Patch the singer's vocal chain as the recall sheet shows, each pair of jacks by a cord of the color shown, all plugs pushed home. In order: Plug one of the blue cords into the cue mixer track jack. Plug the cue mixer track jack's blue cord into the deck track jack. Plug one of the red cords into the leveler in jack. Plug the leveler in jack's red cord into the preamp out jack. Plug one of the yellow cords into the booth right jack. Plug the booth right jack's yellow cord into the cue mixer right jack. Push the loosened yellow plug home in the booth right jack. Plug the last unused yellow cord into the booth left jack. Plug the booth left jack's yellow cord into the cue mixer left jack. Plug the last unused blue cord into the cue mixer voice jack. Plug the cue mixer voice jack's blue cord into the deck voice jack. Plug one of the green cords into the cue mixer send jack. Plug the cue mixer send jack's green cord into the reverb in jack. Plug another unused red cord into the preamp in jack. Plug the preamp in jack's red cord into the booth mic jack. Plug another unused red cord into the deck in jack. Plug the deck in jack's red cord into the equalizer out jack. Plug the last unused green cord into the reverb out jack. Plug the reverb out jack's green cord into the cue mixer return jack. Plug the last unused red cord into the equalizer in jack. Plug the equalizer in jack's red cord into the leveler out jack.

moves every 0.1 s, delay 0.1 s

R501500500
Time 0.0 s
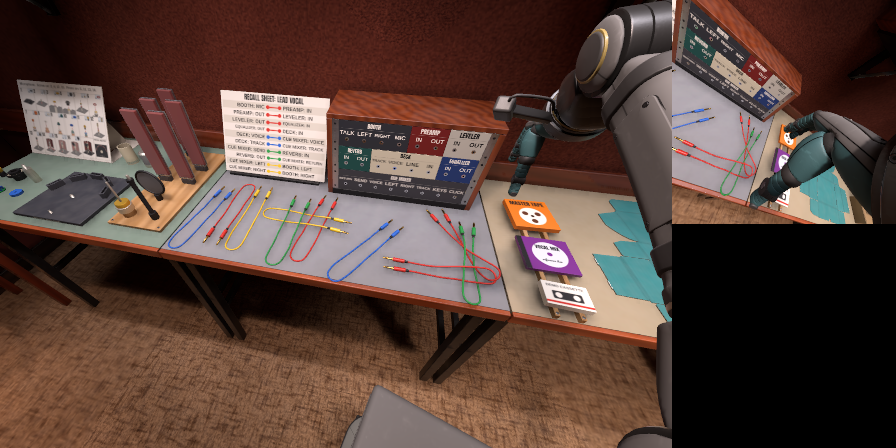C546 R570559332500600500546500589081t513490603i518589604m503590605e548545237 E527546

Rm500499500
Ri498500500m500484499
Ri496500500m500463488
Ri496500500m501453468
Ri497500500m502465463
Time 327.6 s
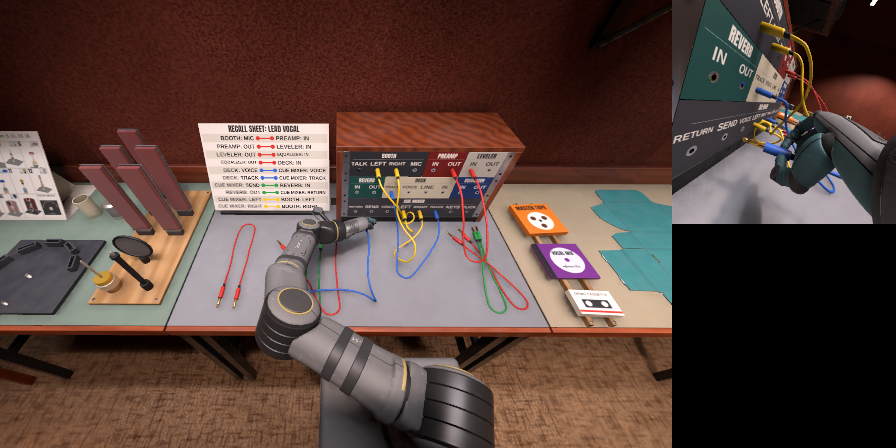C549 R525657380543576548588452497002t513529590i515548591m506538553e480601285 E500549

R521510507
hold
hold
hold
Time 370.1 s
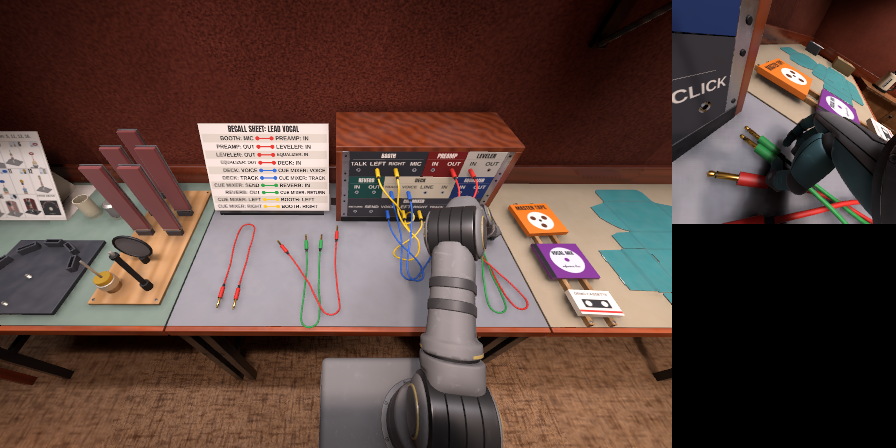C549 R617671380500595531600500501013t514522592i514557592m505537562e548584314 E500549

Rt500500499
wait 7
R499499503t499495500i499505499
R498499505500501501500t499489500i499510499
R497498509500502503500t499487502i499513502
R496497512500503504500t499490503
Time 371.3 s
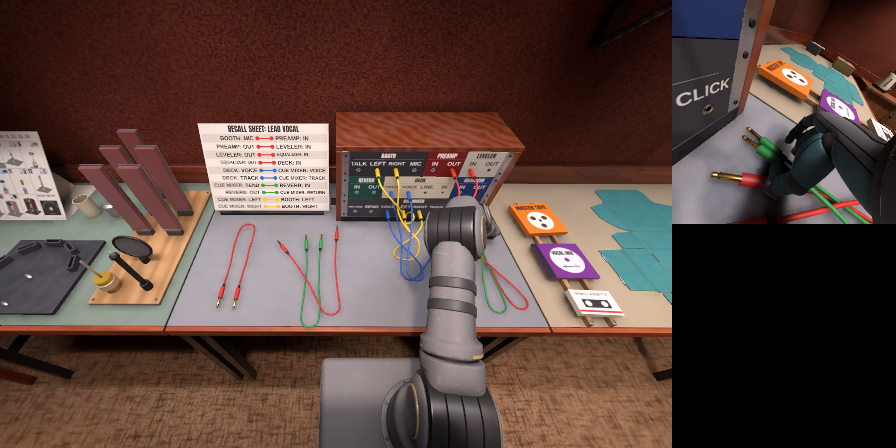C549 R617670381499595531600500501024t513514591i513565592m505537562e548584314 E500549

R495496515500504506500t500495502
R494496517500505507500
R493496519500506509500t500499500
R493496519501506509500
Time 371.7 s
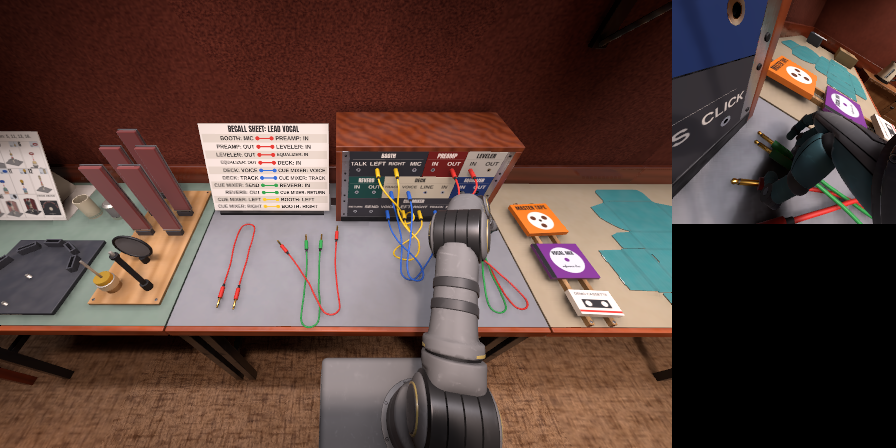C549 R615669386495595531600507496035t513507593i513572594m505537562e550586314 E500549

R493496519501506509500
R493496519501506509500
R494498518501506508500
R494500518501505507500
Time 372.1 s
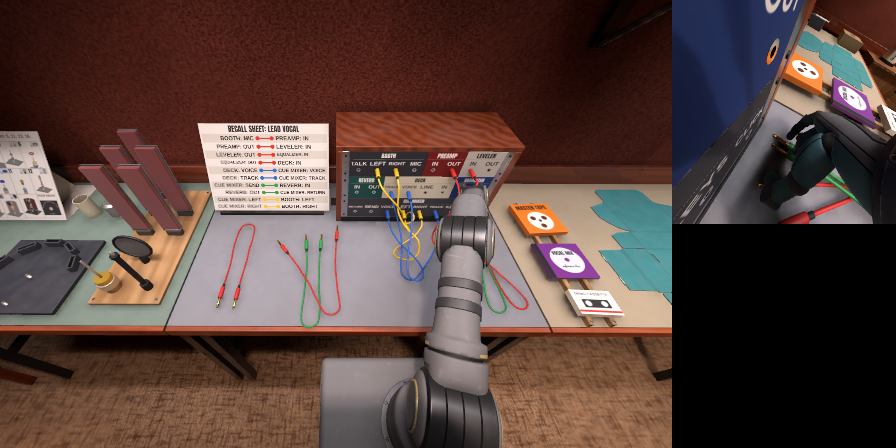C549 R613668392487594532598517489035t513507593i513572594m505537562e554590315 E500549

R496502516501504506500
R497504512
R498506507494505505500
R501508508
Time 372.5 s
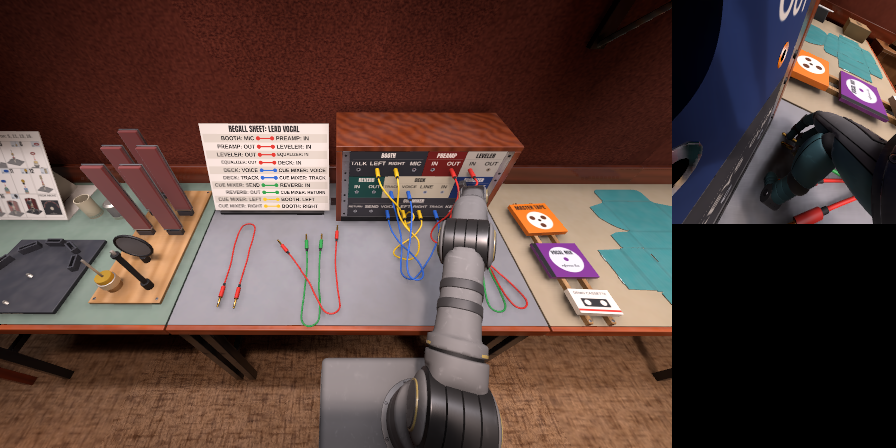C549 R611668396484591538597522489035t513507593i513572594m505537562e556592316 E500549

R501510499497501501500t500500499
hold
hold
hold
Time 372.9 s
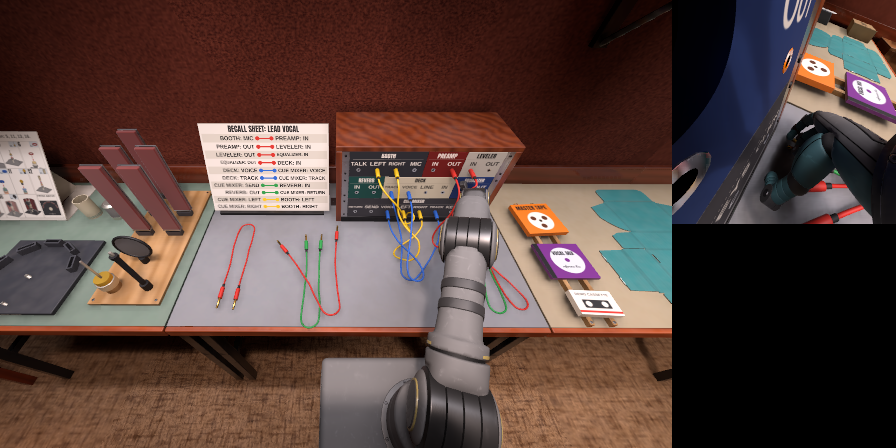C549 R611669396483589542597522492035t513507592i513572594m505537562e556591314 E500549

hold
hold
R499498501
R499499501497501500500t500502499i500498497
R501505502493503501500t501509498i501492497
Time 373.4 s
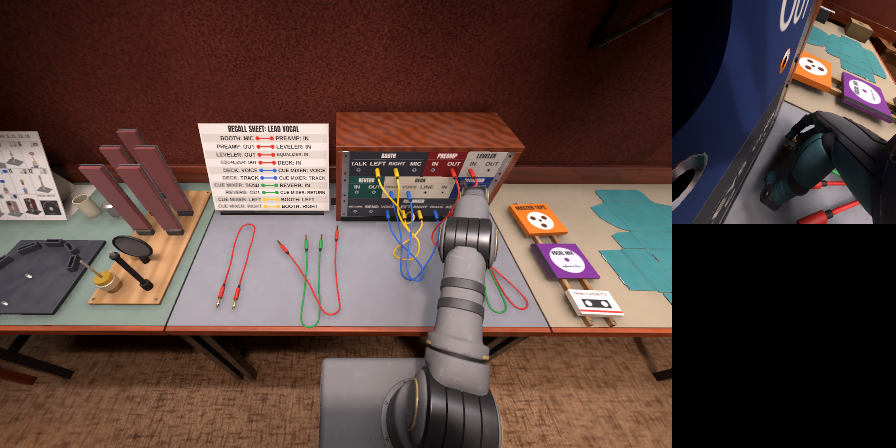C549 R611669396484590540597522490035t513507592i513572594m505537562e556591315 E500549

R503512503490505503500t501512498i501488498
R506514503489506503500t501510499i501490500
R511513503t500503499i500495500
R502503504498500500500t499497500i499503500
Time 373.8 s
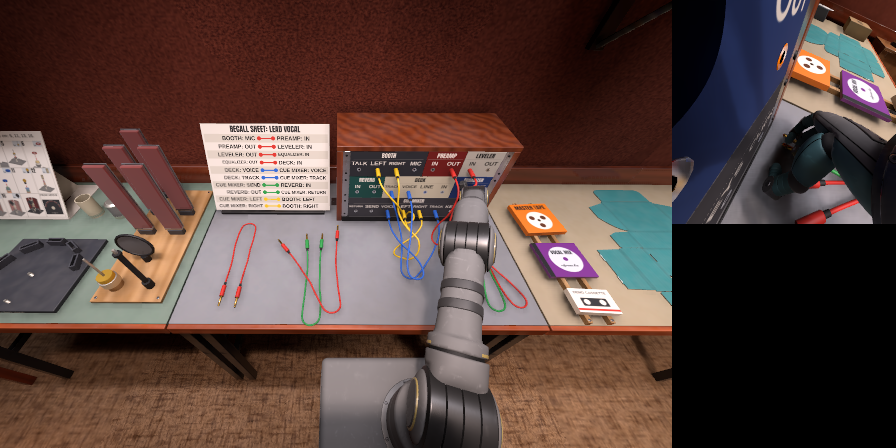C549 R612670397483590541597522490019t514517591i514561591m505537562e558594317 E500549

R501502501497501501500
Rt500497500
R501500499496502501500
hold
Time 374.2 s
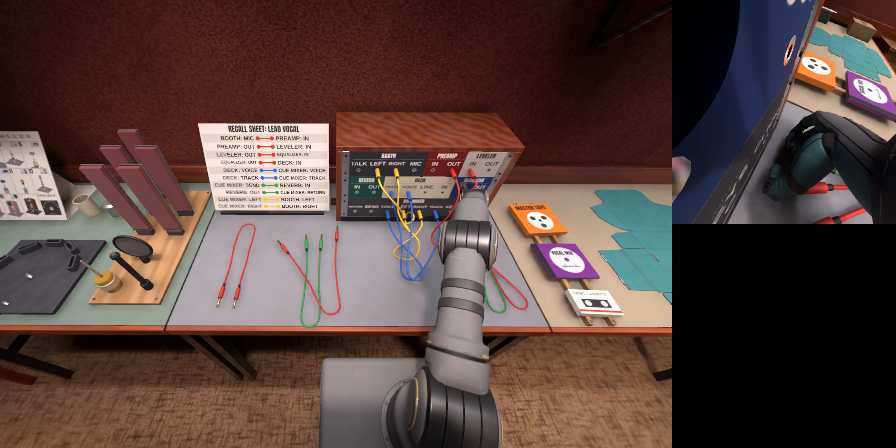C549 R612671397484589542597522492023t513515591i513563591m505537562e557593316 E500549

hold
hold
hold
R500499498t498494501i499506500
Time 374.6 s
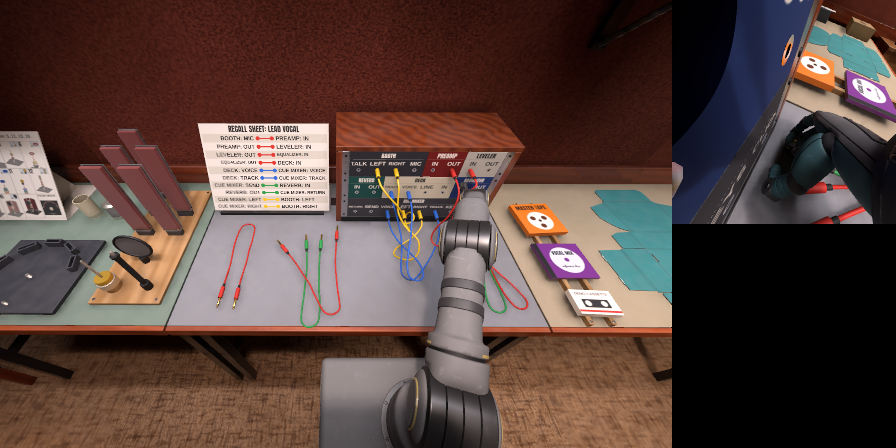C549 R612671396484589542597522491024t514515590i513564591m505537562e557593315 E500549

R500498496t499492503i499508503
R500497492497501500500
R500496487499500499500
R501495479502499494500
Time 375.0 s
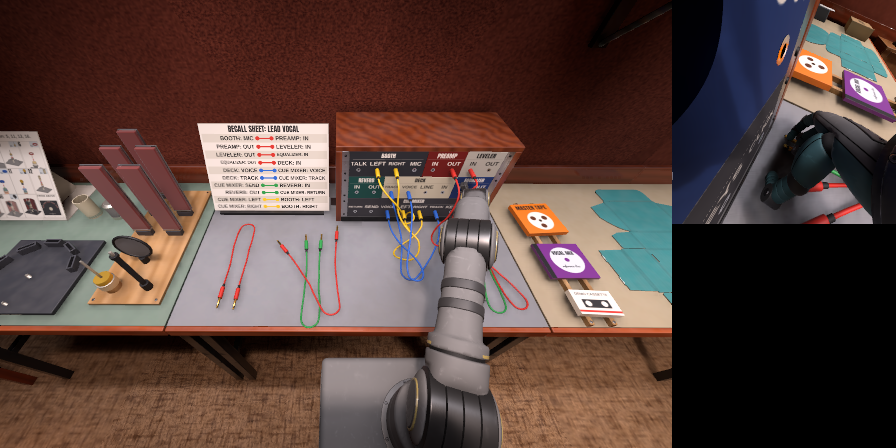C549 R612670395484590540597522490034t513507593i512571594m505537562e556592315 E500549

R503494473505497490500
R506494469508496486500
R509494470509496486500
R510495475508496488500
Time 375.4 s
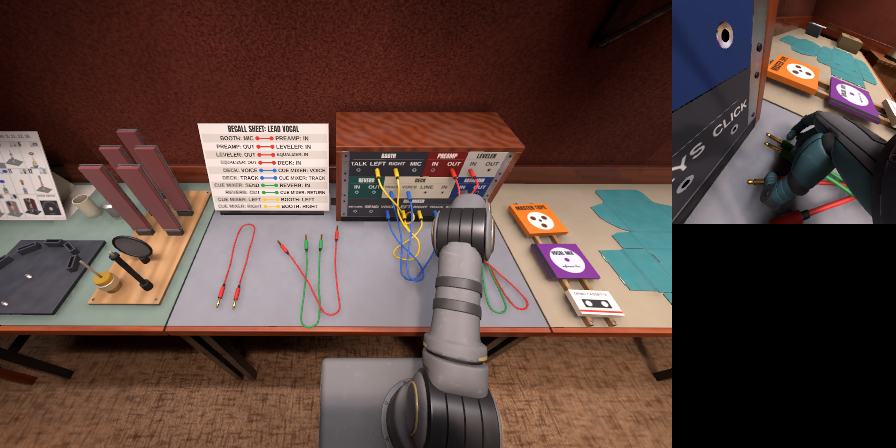C549 R614669387492589545599511494035t513507593i512572594m505537562e551584313 E500549

R508496481505497491500
R506497487503498495500
R504498492502499497500
R503499495
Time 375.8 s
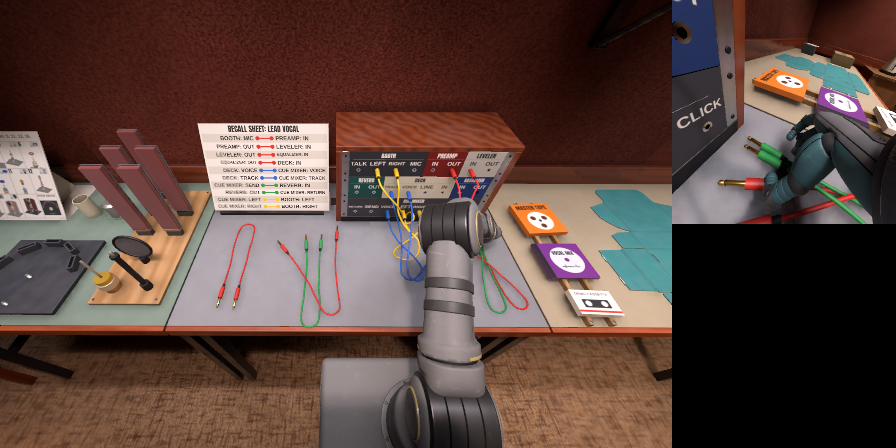C549 R616667380499586550600502498035t513507593i512572594m505537562e544581313 E500549

hold
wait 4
R500499499
hold
R501499499
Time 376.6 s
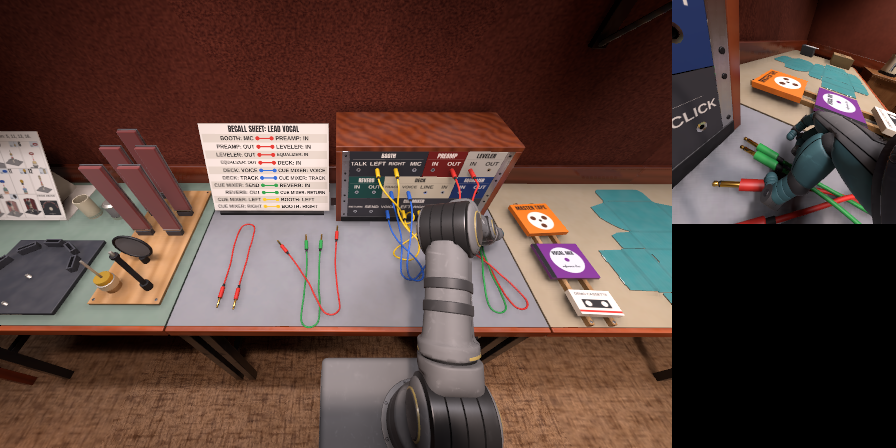C549 R617667379500586551600501498035t513507593i512572594m505537562e544580313 E500549

hold
hold
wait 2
R499500502
R498500505501500501500
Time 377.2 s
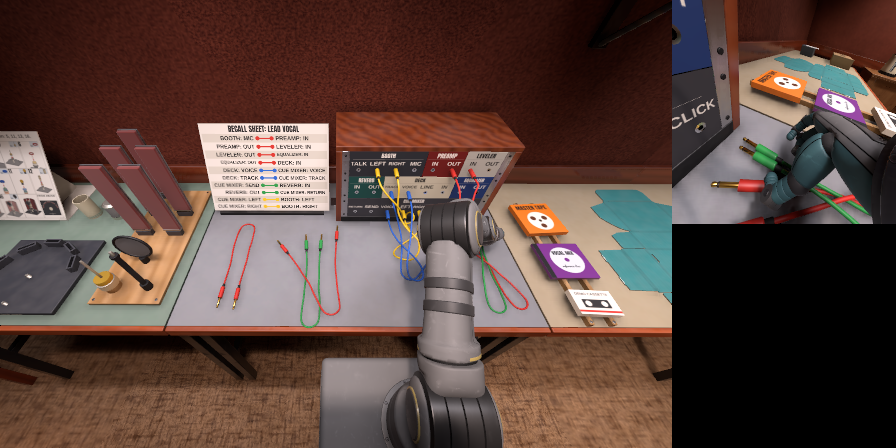C549 R617667379500586551600501498035t513507593i512572594m505537562e544580313 E500549

R496500509501500503500
R495500512502499505500
R494500515503498507500
R494500517504498509500
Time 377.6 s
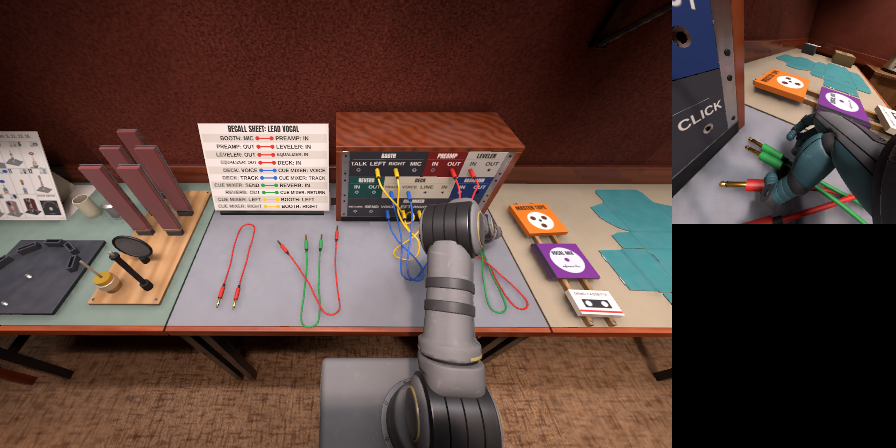C549 R616667382498585552600504498035t513507593i512572594m505537562e545580313 E500549

R493500519504498510500
R493500519504498511500
R493503517504498510500
R494505515504498509500
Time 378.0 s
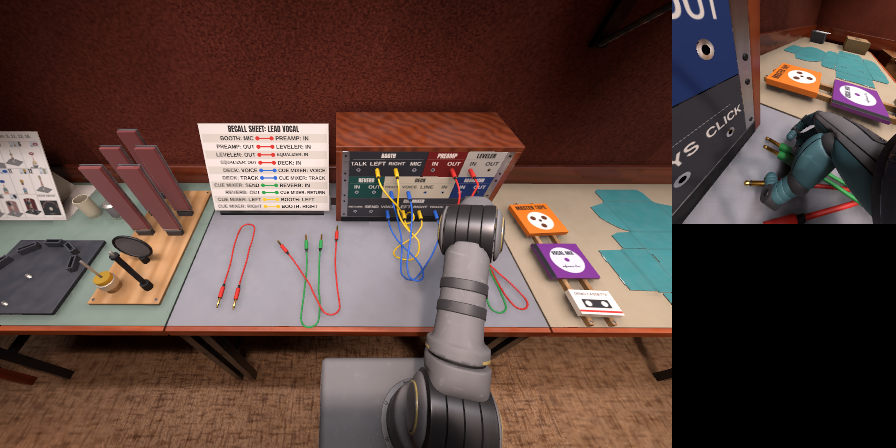C549 R613668388488583555599514501035t513507593i512572594m505537562e553580311 E500549

R496507510503498507500
R498508505
R500508501
R500509500500500501500
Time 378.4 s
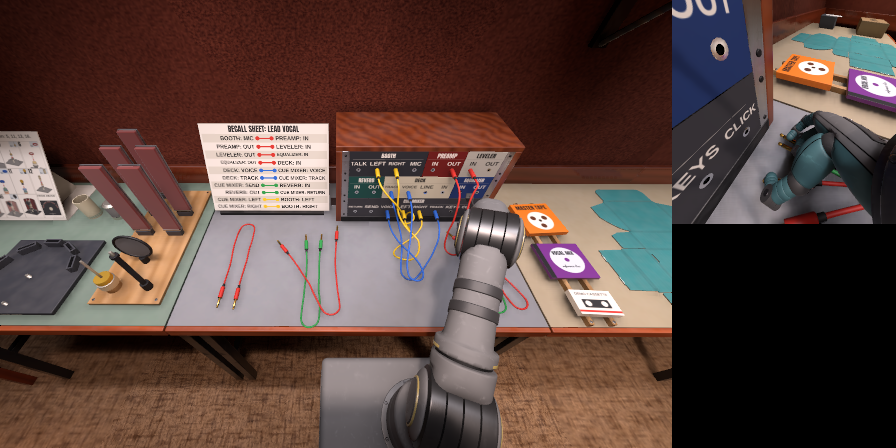C549 R611669392480579558597522503035t513507593i512572594m505537562e559581310 E500549

R500508500
R500508500
R500508499i500501500
R499508500
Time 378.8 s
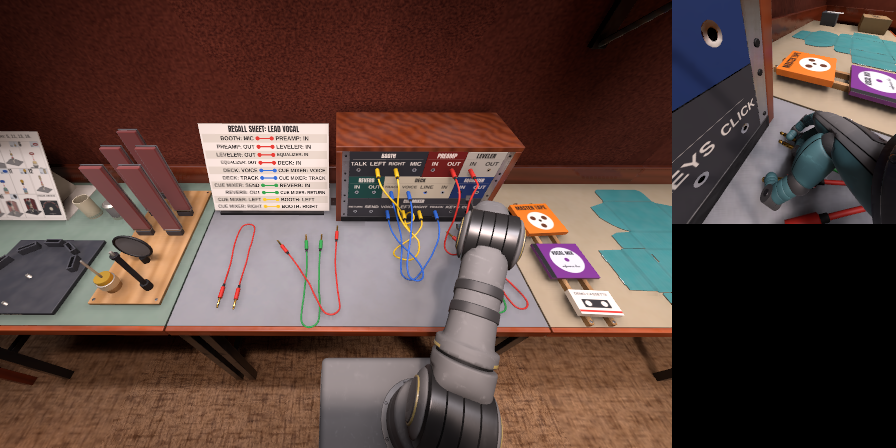C549 R612671392480579558597523504035t513507593i513570594m505537562e560583310 E500549

Ri499503501
Ri498504501
hold
Ri497505502
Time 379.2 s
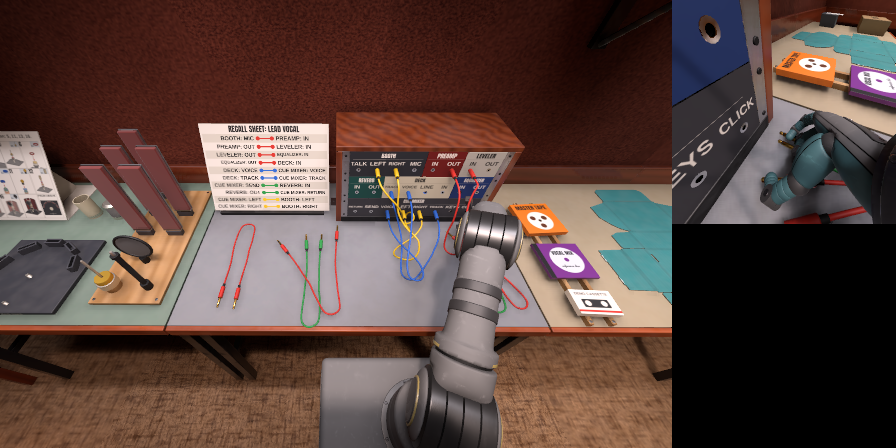C549 R612672392480579558598522504034t513507593i514570593m505537562e560583311 E500549

hold
Ri497505502
Ri497505502
R500507499t500506497i499496498
R502507499t501512497i500490498
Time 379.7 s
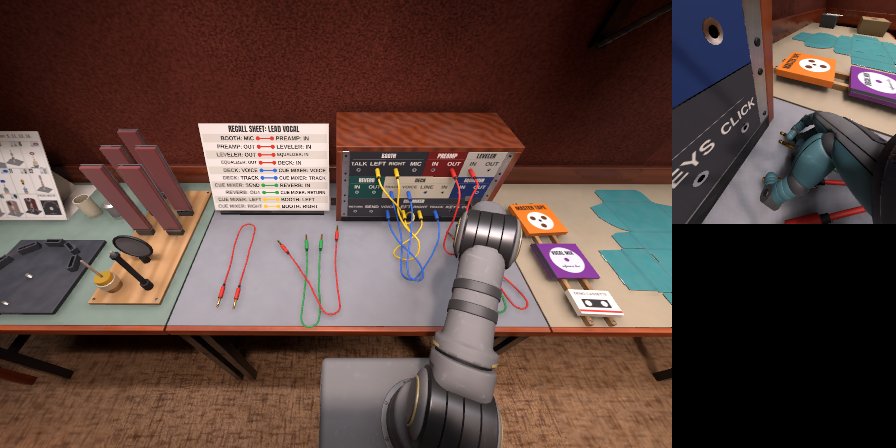C549 R612671392480579558598521504034t513507593i513570594m505537562e559583311 E500549

R505507498t501512498i500490499
R509505498t501505499i501495500m500500501
R513504497i500495500
R518504496i500497500
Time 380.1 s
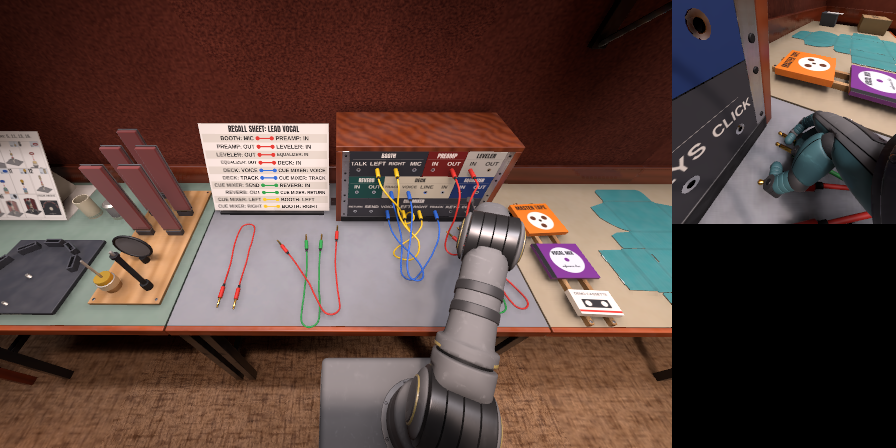C549 R614672391480579558597522503018t514518591i514560592m505536561e561584310 E500549

R521504496i500498500
R523503495t500503500
R523501494t500503499i500498499
R521498495t501508498i501495498m500500498
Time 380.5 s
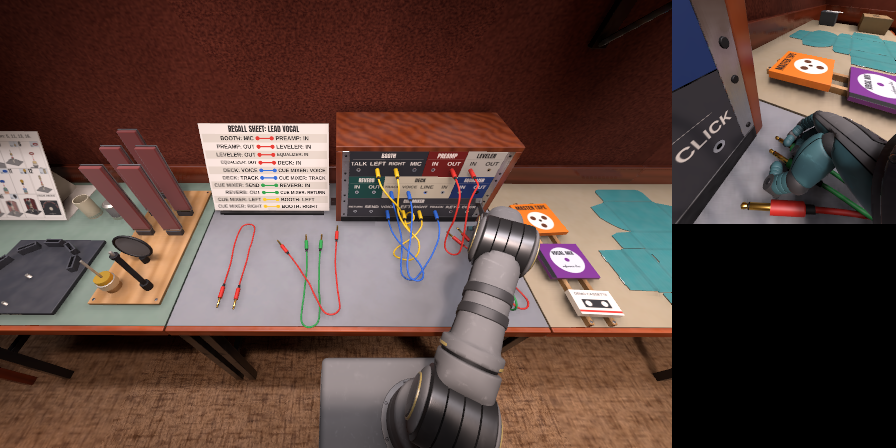C549 R620673390479579558597523504015t514519591i515555590m505536562e566585309 E500549

R516492496t500502500i499503501m500501500
R509484498500501499500t500500501i499504502m500500501
R501482497500502497500i499504502m500500501
R494486492499503494500
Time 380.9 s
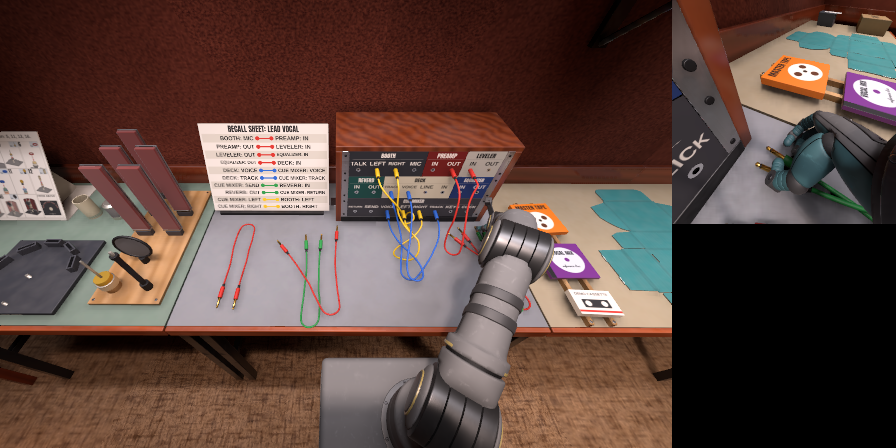C549 R625670389480579558597523503013t514522590i514557591m505537562e570586306 E500549

R488493486498505492500
R486496482497506490500
R485498481497507489500
R486498481497507489500
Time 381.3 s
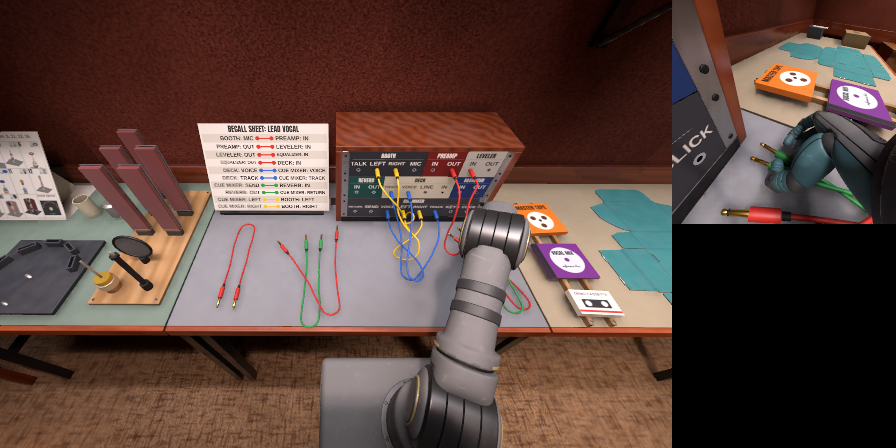C549 R622668384490582557599514498013t514522591i514558592m505536562e560581309 E500549

R487498483497507489500
R489497485498506491500
R491497488498504493500
R493498491
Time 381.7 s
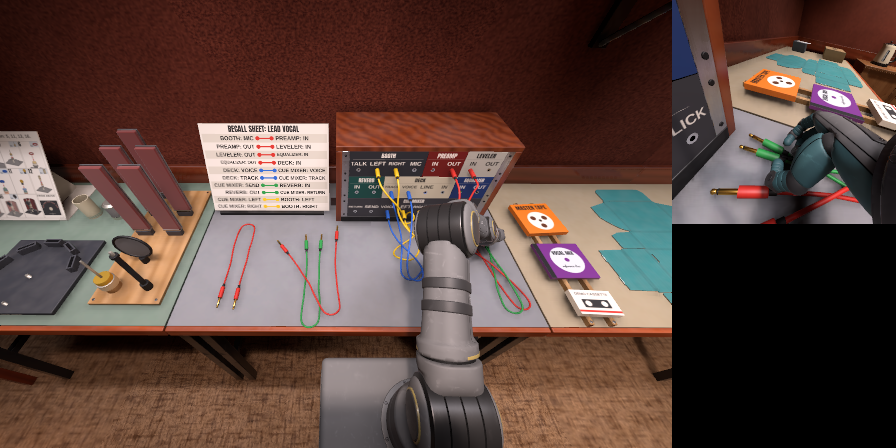C549 R618667379503584555599503490013t514522591i514558592m505536562e543581313 E500549

R495499494499501497500
R497500496
hold
R500500499500501500500
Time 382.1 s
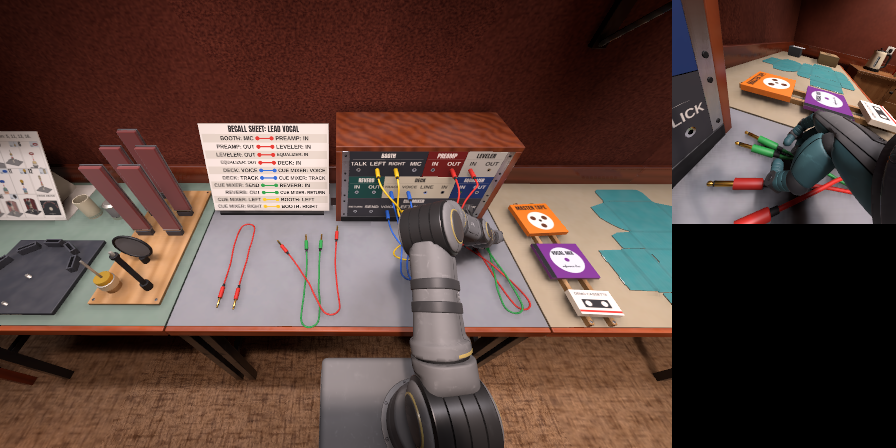C549 R616666377507584554599499489013t514522591i514558592m505536562e537582314 E500549

hold
R500500500
hold
hold
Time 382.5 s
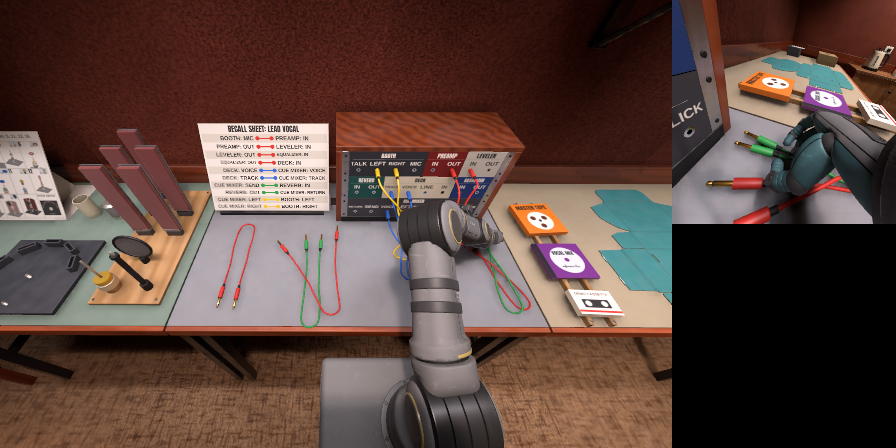C549 R616667377507584554599500488013t514522591i514558592m505536562e537582314 E500549

hold
hold
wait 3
R500500502t500498500i500501500
R500500505500499501500t499493500i499507500
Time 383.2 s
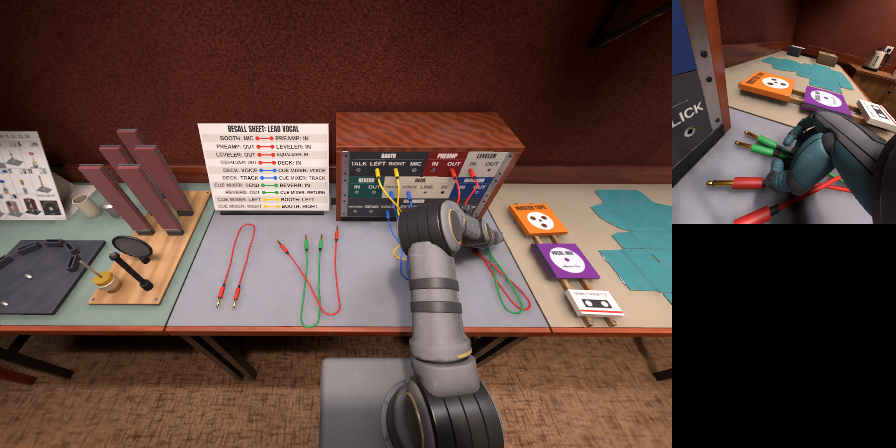C549 R616667377507584554599500488013t514521591i514558592m505536562e536582314 E500549

R500500509500498503500t499489501i499512500
R500500513501498504500t499488503i499512503
R500500516502497506500i499508502
R500500518502496508500
